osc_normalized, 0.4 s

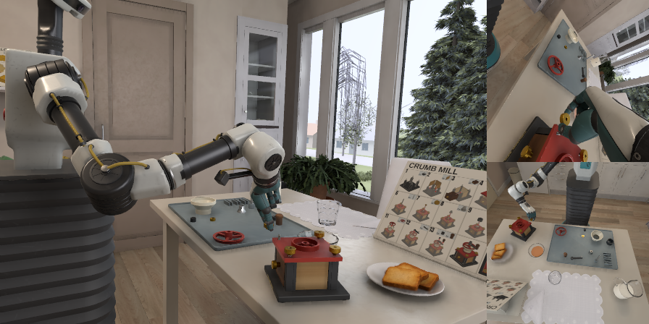R 503 -400 882, 30 -8 -95, 25 97 0, 10, tips 16 29 124, 15 63 125, 7 45 65, -10 42 58, -22 41 52. Base. Camera 68 -1126 1143, 44 89 -12, 90 -44 3

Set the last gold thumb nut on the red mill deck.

[0.089, -0.128, -0.033, -0.003, 0.006, -0.092, 1.00, 0.001, 0.020, -0.004, 0.003, -0.016, -0.007, 0.000, 0.000, -0.014, 0.000, 0.000, 0.000, -0.004, 0.007, -0.004, 0.000, 0.000, 0.000]
